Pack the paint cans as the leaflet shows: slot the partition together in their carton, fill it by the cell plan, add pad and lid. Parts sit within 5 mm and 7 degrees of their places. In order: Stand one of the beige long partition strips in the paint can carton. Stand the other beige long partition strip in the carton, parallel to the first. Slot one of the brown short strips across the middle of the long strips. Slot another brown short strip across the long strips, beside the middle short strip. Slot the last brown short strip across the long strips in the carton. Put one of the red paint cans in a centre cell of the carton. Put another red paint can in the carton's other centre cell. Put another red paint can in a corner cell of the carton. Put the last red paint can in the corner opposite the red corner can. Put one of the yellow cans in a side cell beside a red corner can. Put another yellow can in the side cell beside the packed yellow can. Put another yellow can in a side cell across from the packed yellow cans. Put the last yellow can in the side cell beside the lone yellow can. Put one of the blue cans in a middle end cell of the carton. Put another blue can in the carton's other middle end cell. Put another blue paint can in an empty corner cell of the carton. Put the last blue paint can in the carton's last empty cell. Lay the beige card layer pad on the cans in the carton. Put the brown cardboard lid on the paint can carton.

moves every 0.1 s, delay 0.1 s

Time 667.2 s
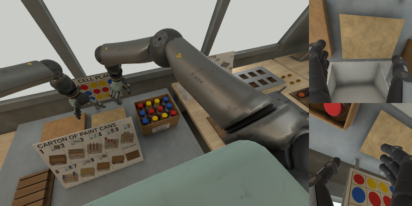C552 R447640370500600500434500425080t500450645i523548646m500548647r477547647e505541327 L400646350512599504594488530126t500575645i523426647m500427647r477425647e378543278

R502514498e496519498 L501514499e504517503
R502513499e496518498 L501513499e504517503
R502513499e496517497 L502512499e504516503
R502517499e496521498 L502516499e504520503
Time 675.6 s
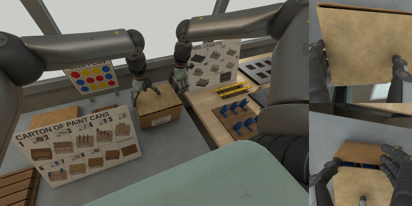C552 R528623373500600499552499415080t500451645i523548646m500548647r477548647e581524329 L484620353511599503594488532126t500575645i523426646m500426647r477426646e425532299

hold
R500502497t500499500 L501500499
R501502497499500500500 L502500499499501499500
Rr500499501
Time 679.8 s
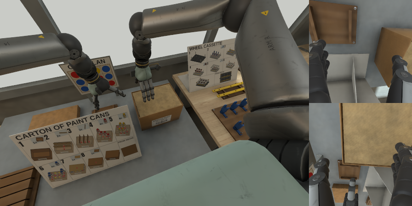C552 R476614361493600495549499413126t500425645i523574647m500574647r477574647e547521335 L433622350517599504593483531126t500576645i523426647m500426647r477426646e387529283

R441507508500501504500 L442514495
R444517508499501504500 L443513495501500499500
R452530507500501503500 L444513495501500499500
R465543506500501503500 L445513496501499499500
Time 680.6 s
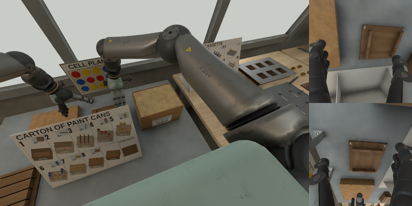C552 R439636366485599493546501411126t500425645i523574647m500574647r477574647e511542330 L386634348521598507592478531126t500576645i523426647m500426647r477426646e372536270

L498499498
R502499499
hold
hold
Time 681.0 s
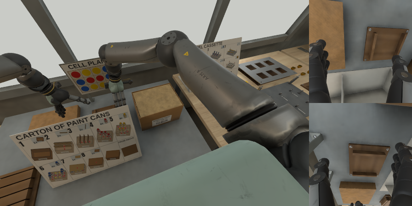C552 R438640367484599494546502411126t500425645i523574647m500574647r477574647e510544331 L383634347520598507593478531126t500576645i523426647m500426647r477426646e371537270

hold
R503500499 L503499500
R504500499
hold
hold
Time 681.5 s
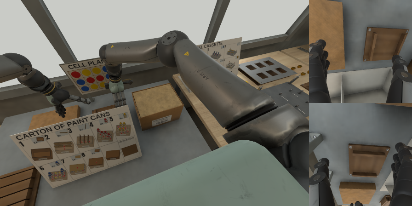C552 R439640367484599494546502411126t500425645i523574647m500574647r477574647e511544331 L383634348520598507593478531126t500576645i523426647m500426647r477426646e372537270

R502499499
hold
B500502500
B500510500
B500522499
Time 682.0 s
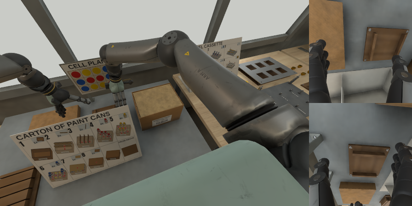C552 R439640367484599494546502411126t500425645i523574647m500574647r477574647e511544331 L383634348520598507593479531126t500576645i523426647m500426647r477426646e372537270

B500534499
B500544499
B499552499
B499558498
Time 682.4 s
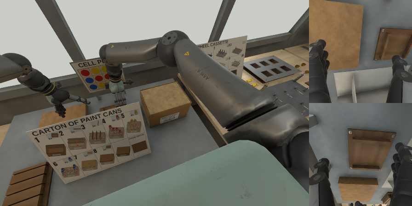C552 R439640366484599494546502411126t500425645i523574647m500574647r477574647e513544332 L383634347520598507593479531126t500576645i523426647m500426647r477426646e374537271

B500560497
B500561498
B500557498
B499553498
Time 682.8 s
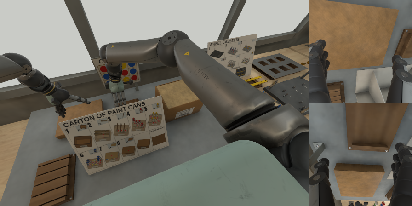C552 R439640367485599494546501411126t500425645i523574647m500574647r477574647e514544332 L383634348521598507593478531126t500576645i523426647m500426647r477426646e375537272

B500547498
B500538499
R503499500500500501500 B500527500
B499515500
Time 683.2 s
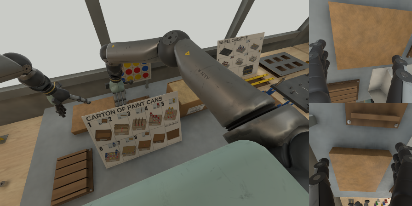C552 R440640367485599494546502411126t500425645i523574647m500574647r477574647e514544332 L384634348521598507593478531126t500576645i523426647m500426647r477426646e374537272

hold
R504498499
hold
hold
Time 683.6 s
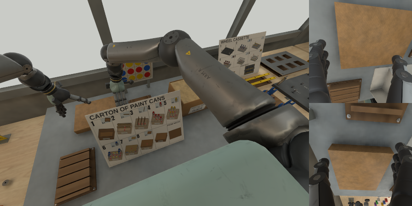C552 R439640367484598494546502411126t500425645i523574647m500574647r477574647e511544331 L383634348520598507593479531126t500576645i523426647m500426647r477426646e371537271

hold
hold
hold
hold
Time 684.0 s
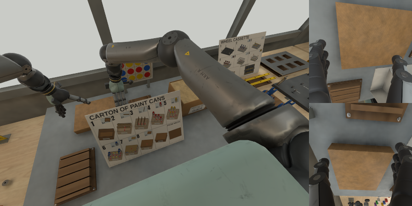C552 R439640367484599494546502411126t500425645i523574647m500574647r477574647e511544331 L383634348521598507593478531126t500576645i523426647m500426647r477426646e372537271

hold
hold
R502508500 L502508500
R503517501 L503517501
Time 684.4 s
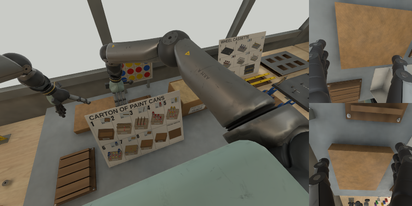C552 R439640367484598494546502411126t500425645i523574647m500574647r477574647e511544331 L383635348520598507593478531126t500576645i523426647m500426647r477426646e372537270

R503520501 L503521501
R503518501 L503518501
R502510499 L502510499500500500500
R502502498 L501502499
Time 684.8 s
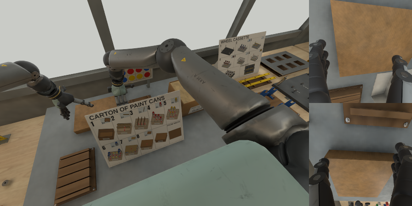C552 R440648367484599493546501411126t500425645i523574647m500574647r477574647e510549331 L384643348521598507593478531126t500576645i523426647m500426647r477426646e373542272

hold
hold
R504510497 L506507499
R507520496 L509516498500499500500
